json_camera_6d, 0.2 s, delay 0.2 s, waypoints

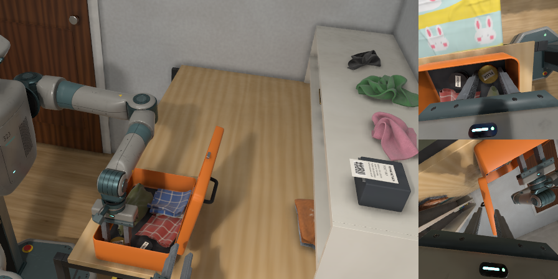R -73 300 1079, 13 -50 85, -77 -60 -24, 36. L -291 335 1309, -7 82 57, -98 -16 11, 54. Base. Camera 1068, 6 -82 -57
{"right": {"position": [-0.073, 0.300, 1.079], "rotation": [-0.632, 0.624, 0.460, -0.765, -0.598, -0.240], "gripper": 0.036}, "left": {"position": [-0.291, 0.335, 1.309], "rotation": [-0.181, 0.549, -0.816, -0.981, -0.158, 0.112], "gripper": 0.054}, "base": [0.000, 0.000, 0.000]}

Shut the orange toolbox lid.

{"right": {"position": [-0.073, 0.300, 1.080], "rotation": [-0.647, 0.613, 0.453, -0.752, -0.610, -0.249], "gripper": 0.036}, "left": {"position": [-0.291, 0.333, 1.308], "rotation": [-0.181, 0.553, -0.813, -0.981, -0.154, 0.115], "gripper": 0.064}, "base": [0.000, 0.000, 0.001]}
